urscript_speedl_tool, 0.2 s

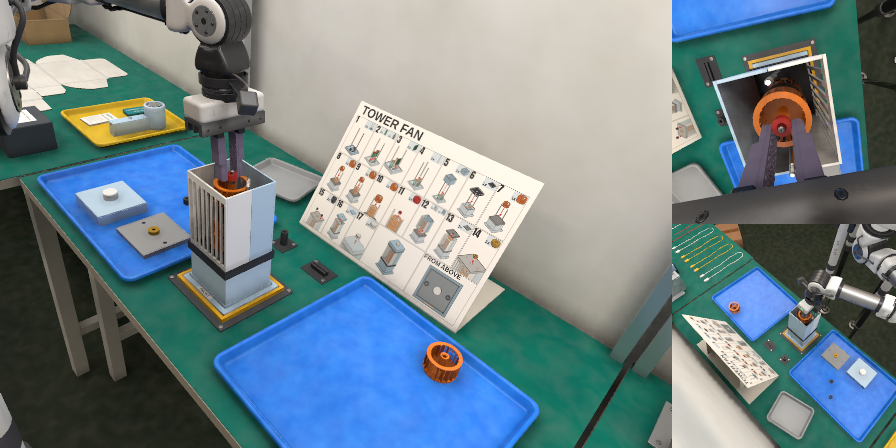R -122 369 668, 7 100 -5, -70 1 -71, 17. Base. Camera 607, 7 56 83, 99 -13 0

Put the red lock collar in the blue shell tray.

speedl(in_tool([0.004, 0.000, -0.035, 0.00, -0.08, 0.00]), a=5)
rq_move(255)
set_base([0.000, 0.000, 0.00])
